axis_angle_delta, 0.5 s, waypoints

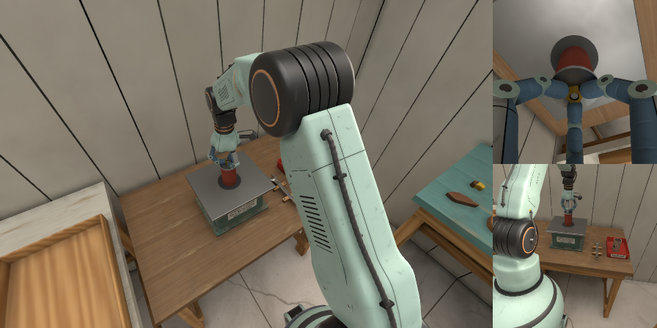R 541 -33 260, 0 0 -100, -60 80 0, 15, tips 0 -17 132, 13 7 133, -13 7 133. Base. Camera 43 171 820, 60 -34 -73, -49 -87 0

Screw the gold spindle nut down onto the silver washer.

position: 0.0 -0.1 0.0; rotation: 0.00 0.00 -1.00 33.7; gripper: 0.0; thumb: 0.0 0.4 -0.3; index: -0.7 -0.3 -0.5; middle: 0.6 -0.3 -0.4
base: -0.1 0.0 0.0
